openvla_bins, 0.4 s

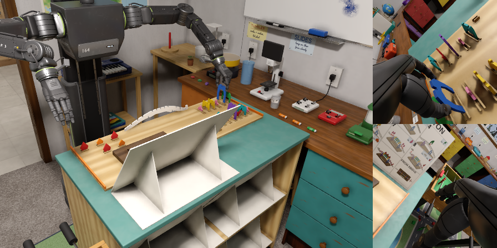R -388 -31 968, -4 86 51, 64 41 -65, 81, tips 13 -10 103, 18 89 104, 3 90 105, -11 90 102, -24 88 86. L 180 -185 1530, -4 86 51, -64 -41 65, 32, tips 13 -9 105, 13 -70 105, 5 -37 57, -8 -35 50, -18 -34 46. Base. Camera 721, 4 -86 -51

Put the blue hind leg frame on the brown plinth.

128 128 128 128 128 128 255 128 128 128 128 128 128 128 128 128 128 128 128 128 128 128 90 134 68 128 128 128 53 128 128 128 128 128 128 128 128 128 128 128 128 128 128 128 128 128 128
